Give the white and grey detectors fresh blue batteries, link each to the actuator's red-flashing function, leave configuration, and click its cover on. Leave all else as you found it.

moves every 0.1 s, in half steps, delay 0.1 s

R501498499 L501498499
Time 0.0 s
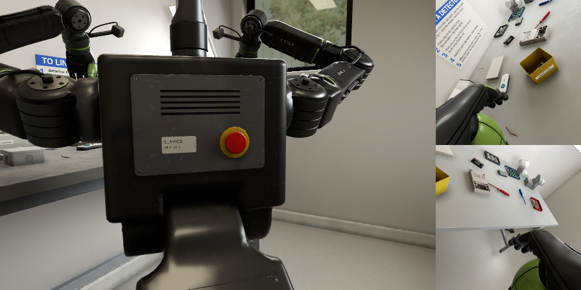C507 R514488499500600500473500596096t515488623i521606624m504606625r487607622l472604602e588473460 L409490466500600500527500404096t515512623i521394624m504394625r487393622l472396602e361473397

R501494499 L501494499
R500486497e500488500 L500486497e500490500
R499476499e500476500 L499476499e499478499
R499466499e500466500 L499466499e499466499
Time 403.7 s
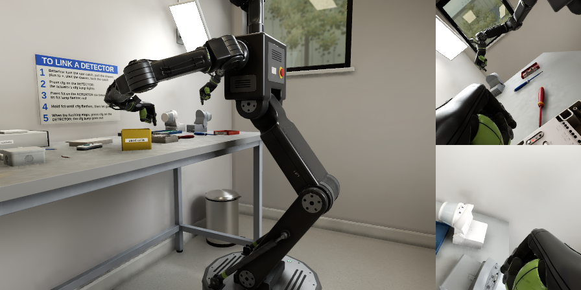C507 R474489722484598487433500575000t521544581i517548625m506543574r490540566l478538560e573456701 L426513591530586542450551430000t521456580i517452625m506456574r490459566l478461560e438473495

hold
hold
hold
hold
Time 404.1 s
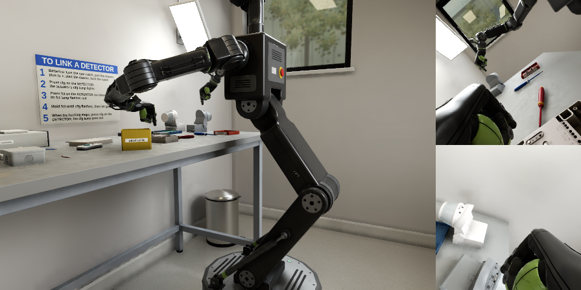C507 R474489722484598487433500575000t521544581i517548625m506543574r490540566l478538560e573456701 L426513591530586542450551430000t521456580i517452625m506456574r490459566l478461560e438473495

hold
hold
R503510494
R504522490500498500500
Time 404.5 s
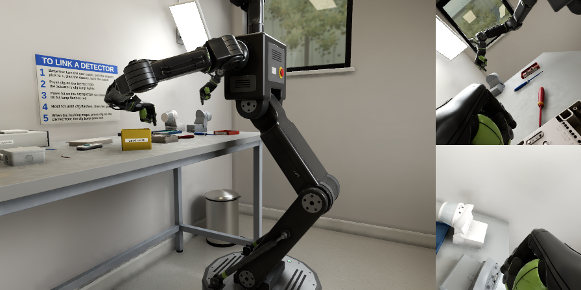C507 R474490722484598487433500575000t521544581i517548625m506543574r490540566l478538560e573456701 L426513591530586542450551430000t521456580i517452625m506456574r490459566l478461560e438473495

R504526490
R502520493
R500514497
R500512500
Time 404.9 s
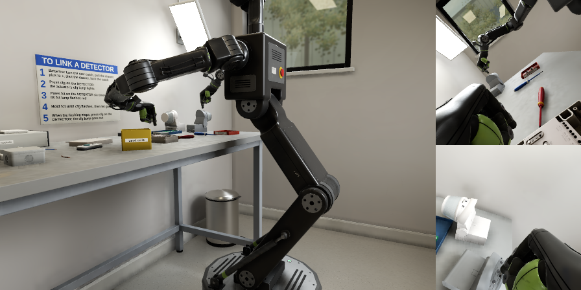C507 R474495721485598486433500574000t521544581i517548625m506543574r490540566l478538560e574457701 L426513591530586542450551430000t521456580i517452625m506456574r490459566l478461560e438473495

R501510501
R501508499
R501504499
hold
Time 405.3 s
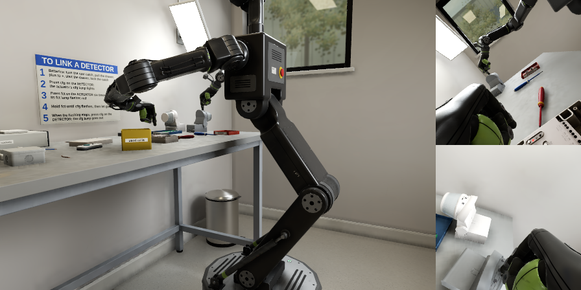C507 R474497721485598486433500574000t521544581i517548625m506543574r490540566l478538560e574458701 L426513591530586542450551430000t521456580i517452625m506456574r490459566l478461560e438473495

hold
R501504499
R503508500
hold
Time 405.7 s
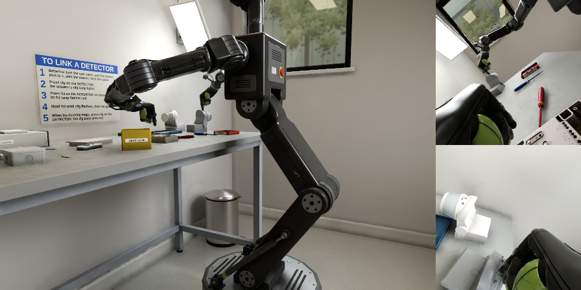C507 R474498721484598487433499574000t521544581i517547624m506543574r490540566l478538560e574458701 L426513591530586542450551430000t521456580i517452625m506456574r490459566l478461560e438473495

R501508499499500499500
hold
hold
R503506497i500502501
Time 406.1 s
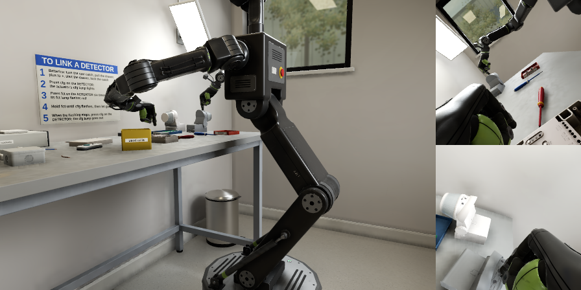C507 R474498722484598486433499574000t521544581i517546624m506543574r490540566l478538560e574458701 L426513591530586542450551430000t521456580i517452625m506456574r490459566l478461560e438473495

R502506496
R500506494i500503501
R497506494i499503501
R496506493
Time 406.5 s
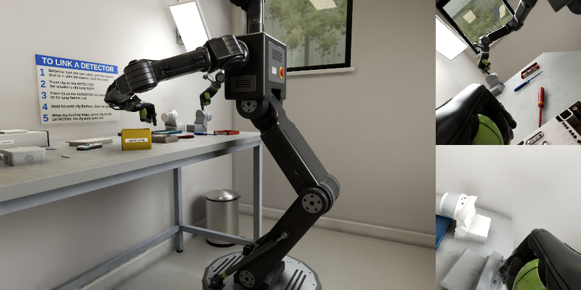C507 R474498721484598486433500574000t521544581i518547624m506543574r490540566l478538560e574458701 L426513591530586542450551430000t521456580i517452625m506456574r490459566l478461560e438473495

R497504491i499503501
R500490494i499503501
R503474500
R504460507
